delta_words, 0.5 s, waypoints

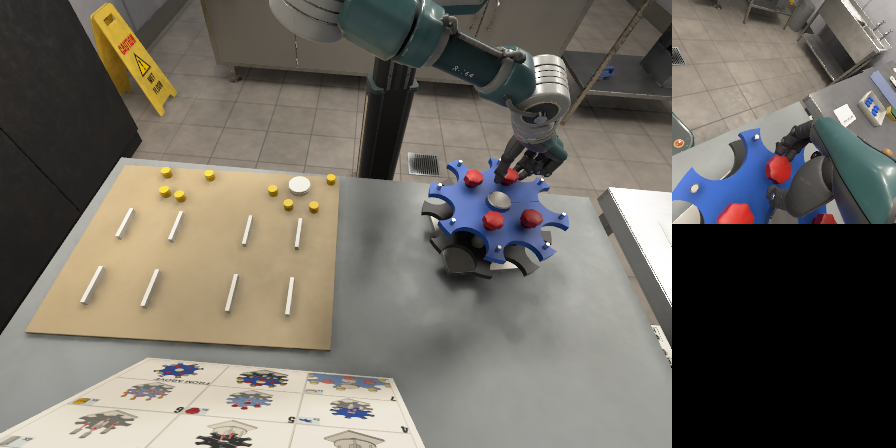R 359 456 462, -9 100 -4, 91 10 40, 38, tips 15 20 124, 24 73 125, 7 74 126, -10 40 65, -22 40 59. Base. Camera 611, 3 81 59, 100 -4 0

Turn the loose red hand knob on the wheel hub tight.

R left 1 up 1 away 2 ccw 60 close 1t500500500m500500500r500500501l501499501 B500500500
